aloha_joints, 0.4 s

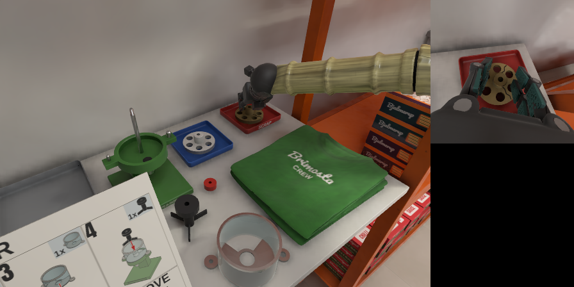R joints 125 34 42 80 79 47 73, 1026 -351 61, 67 -23 -71, -33 -94 -1, 50. Torso joints 397. Base. Camera 314 109 558, 71 -32 -63, -43 -90 -2
[2.180, 0.591, 0.728, 1.404, 1.381, 0.827, 1.266, 0.45, 0.397, 0.000, 0.000, 0.000]

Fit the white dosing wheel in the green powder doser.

[2.239, 0.600, 0.746, 1.500, 1.385, 0.837, 1.256, 0.45, 0.397, 0.000, 0.000, 0.000]
